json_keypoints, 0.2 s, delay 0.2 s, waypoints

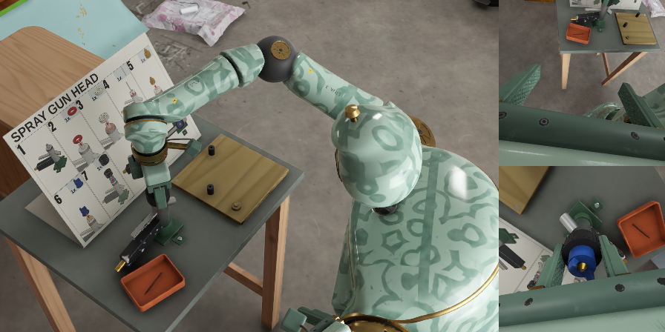R 603 -64 133, -1 0 -100, -56 83 0, 46. L 275 272 317, 61 -45 -65, -59 -80 -1, 110. Base. Camera 213 651 1125, 17 -64 -75, -96 -27 1
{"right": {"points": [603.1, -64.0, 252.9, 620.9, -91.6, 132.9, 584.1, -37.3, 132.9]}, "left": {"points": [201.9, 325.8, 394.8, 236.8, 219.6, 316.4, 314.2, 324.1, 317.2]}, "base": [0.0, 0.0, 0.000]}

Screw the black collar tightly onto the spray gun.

{"right": {"points": [602.7, -64.1, 253.1, 627.8, -102.6, 133.1, 576.8, -26.4, 133.0]}, "left": {"points": [202.0, 326.1, 394.4, 237.0, 220.0, 316.1, 314.3, 324.5, 316.9]}, "base": [0.4, 0.5, 0.000]}
